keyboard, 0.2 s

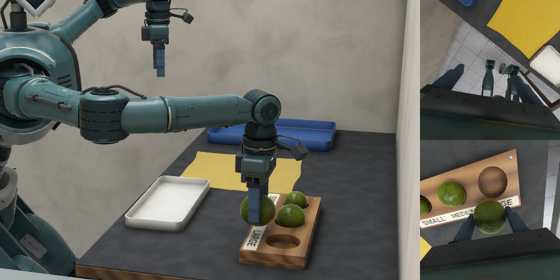R 97 524 1296, 0 100 1, -28 1 -96, 65. L -138 350 1880, 0 100 0, 15 0 -99, 110. Base. Camera 606, 0 28 96, 100 0 0

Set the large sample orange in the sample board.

R> d31 f8 s22 x5
